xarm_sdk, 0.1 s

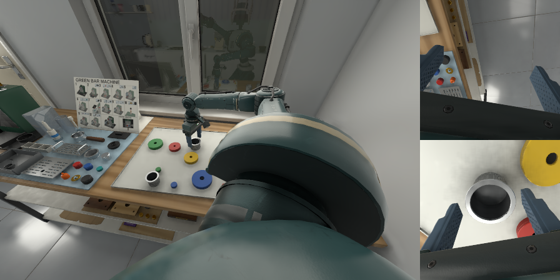R 414 -509 54, 0 -1 -100, -3 100 -1, 75. L 480 31 352, 0 0 -100, 0 100 0, 110. Base. Head -60 40. Camera 72 -74 517, 38 -66 -64, -87 -50 0
right.set_servo_cartesian([414.0, -508.6, 53.9, -179.7, 0.1, -178.5])
right.set_gripper_position(581)
left.set_servo_cartesian([479.6, 31.3, 351.7, -180.0, 0.0, -180.0])
left.set_gripper_position(850)
base.move(0.0, 0.0, 0.0)
head.move(-59.9, 40.1)

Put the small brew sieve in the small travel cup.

right.set_servo_cartesian([413.9, -508.7, 54.2, -179.7, 0.2, -178.6])
right.set_gripper_position(380)
base.move(0.0, 0.1, 0.0)
